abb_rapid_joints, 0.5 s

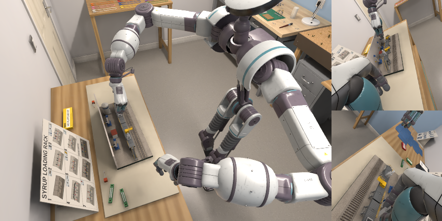R joints 101 46 -99 104 94 -49 -41, 674 -95 1032, 23 -12 -96, 0 99 -13, 1, tips 21 42 154, 24 72 155, 8 54 85. L joints 39 79 -25 112 106 -66 -43, 541 400 1082, 0 0 -100, -42 91 0, 51, tips 22 -22 153, 30 -93 155, 6 -94 155. Torso joints 542. Base. Camera 686 809 1958, -21 -64 -74, -95 31 -1
T_ROB_R: MoveAbsJ [101.4,46.2,-99.1,103.9,94.5,-48.9,-40.6], vmax, fine, tool0;
T_ROB_R: g_MoveTo 0.9;
T_ROB_R: Set_thumb [21.3,42.0,153.5];
T_ROB_R: Set_index [24.4,72.2,154.9];
T_ROB_R: Set_middle [8.4,54.3,84.6];
T_ROB_L: MoveAbsJ [38.6,79.2,-25.4,112.1,105.6,-65.8,-43.1], vmax, fine, tool0;
T_ROB_L: g_MoveTo 50.9;
T_ROB_L: Set_thumb [21.8,-22.1,153.3];
T_ROB_L: Set_index [30.1,-93.3,154.7];
T_ROB_L: Set_middle [6.0,-93.5,154.6];
Set_torso [542.5];
Set_base [0.0,0.0,0.0];

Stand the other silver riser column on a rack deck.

T_ROB_R: MoveAbsJ [98.8,47.3,-99.6,103.6,92.6,-47.5,-41.9], vmax, fine, tool0;
T_ROB_R: g_MoveTo 0.0;
T_ROB_R: Set_thumb [21.5,47.1,151.6];
T_ROB_R: Set_index [25.0,67.6,153.5];
T_ROB_R: Set_middle [8.3,54.1,85.0];
T_ROB_L: MoveAbsJ [38.6,79.2,-25.4,112.2,105.6,-65.9,-43.0], vmax, fine, tool0;
T_ROB_L: Set_thumb [21.9,-21.6,153.3];
T_ROB_L: Set_middle [6.0,-93.9,154.6];
Set_base [-0.1,0.1,0.0];
